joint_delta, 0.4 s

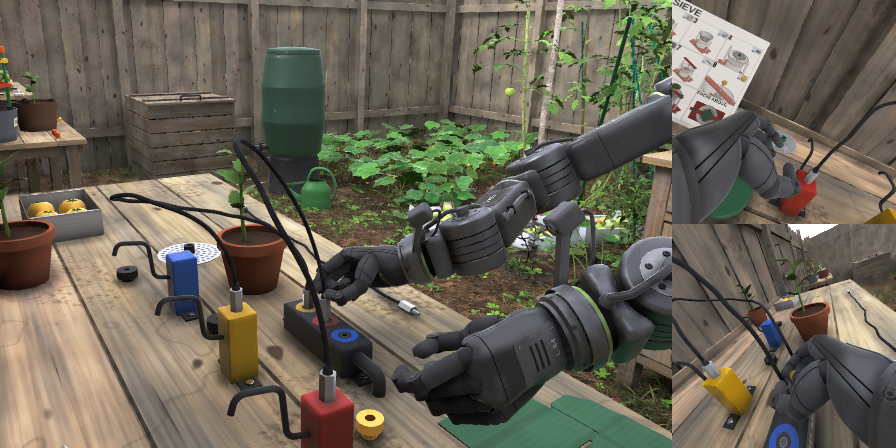R joints 60 14 -68 65 -7 -73 154, 742 -121 74, 83 22 -50, 26 -97 0, 1, tips 15 28 90, 15 48 92, 5 36 62, -8 34 55, -18 33 50. L joints 59 34 -61 80 11 -41 131, 742 157 143, 65 -64 -42, -70 -71 0, 14, tips 14 -21 90, 14 -58 92, 5 -36 62, -8 -34 56, -18 -33 49. Torso joints 678. Base. Camera 905 534 391, -25 -92 -31, -96 26 2

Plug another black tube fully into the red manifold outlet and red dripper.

R483494525496479506489499t501506497i502491496m500500500l500500500 L501500500499501500499501t500500500i499500500m500500500r500500499l500500500 B500500500
